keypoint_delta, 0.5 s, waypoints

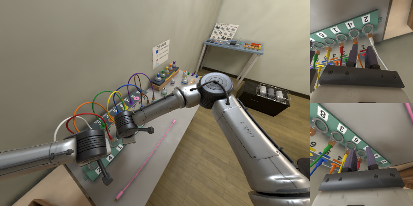R -130 491 232, -15 97 17, 25 21 -95, 27. L -236 452 135, -35 93 14, -83 -24 -50, 23. Base. Camera 605, 0 73 69, 100 0 0

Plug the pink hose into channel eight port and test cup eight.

R573540537579478548610477562 L561518501499493437517505399 B500500500
